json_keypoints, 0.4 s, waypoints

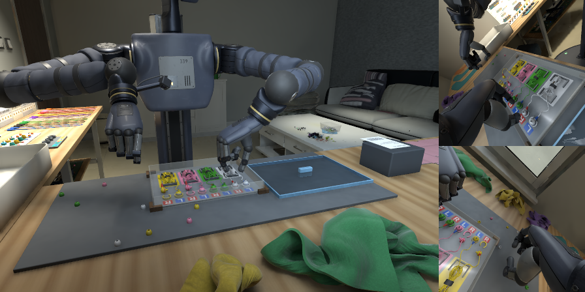R 506 -162 105, 0 0 -100, 100 0 0, 11, tips 17 29 106, 17 66 108, 6 43 74, -10 40 66, -21 39 60. L 530 64 72, -1 0 -100, 31 95 0, 11, tips 15 -28 125, 15 -65 126, 7 -43 74, -10 -40 66, -21 -39 60. Base. Camera 1110 -147 324, -91 28 -30, 29 96 -2
{"right": {"points": [505.1, -161.9, 225.2, 490.2, -162.0, 105.2, 521.0, -161.9, 105.3], "thumb": [17.4, 28.5, 106.1], "index": [17.4, 65.5, 108.1], "middle": [6.5, 43.2, 74.4], "ring": [-9.6, 40.3, 66.4], "little": [-21.2, 39.0, 59.8]}, "left": {"points": [531.1, 64.5, 191.7, 535.0, 78.8, 71.6, 525.4, 49.8, 71.7], "thumb": [15.1, -28.3, 124.5], "index": [15.0, -64.8, 125.9], "middle": [6.6, -43.1, 73.7], "ring": [-10.0, -40.2, 65.8], "little": [-21.0, -38.5, 59.6]}, "base": [0.0, 0.0, 0.000]}

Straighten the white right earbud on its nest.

{"right": {"points": [505.3, -162.2, 224.9, 490.2, -162.2, 104.8, 521.2, -162.2, 104.9], "thumb": [17.2, 29.0, 105.8], "index": [17.1, 65.3, 107.9], "middle": [6.4, 43.3, 74.8], "ring": [-9.6, 40.3, 66.5], "little": [-20.9, 39.0, 60.2]}, "left": {"points": [541.7, 67.5, 192.0, 538.0, 87.3, 72.7, 522.6, 60.3, 72.8], "thumb": [15.2, -27.4, 124.5], "index": [14.9, -64.5, 125.8], "middle": [6.6, -43.2, 73.9], "ring": [-10.1, -39.9, 65.8], "little": [-20.6, -38.6, 59.6]}, "base": [0.1, 0.0, 0.000]}
